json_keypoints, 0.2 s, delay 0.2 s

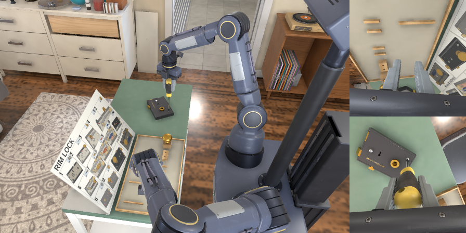R 422 -433 182, -1 1 -100, -91 41 1, 33. L 452 3 116, 16 -49 -86, 98 -2 19, 22. Base. Camera 290 564 948, 7 -72 -69, -99 -12 3
{"right": {"points": [422.8, -434.2, 301.9, 446.1, -443.8, 181.6, 397.5, -421.9, 182.2]}, "left": {"points": [433.4, 61.4, 218.5, 472.6, 2.2, 119.5, 431.4, 2.9, 111.7]}, "base": [0.0, 0.0, 0.000]}

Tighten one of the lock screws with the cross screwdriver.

{"right": {"points": [419.9, -433.0, 299.2, 422.8, -441.6, 179.1, 419.2, -421.9, 179.3]}, "left": {"points": [433.6, 61.6, 218.5, 472.8, 2.3, 119.6, 431.6, 3.0, 111.7]}, "base": [0.0, -0.1, 0.000]}
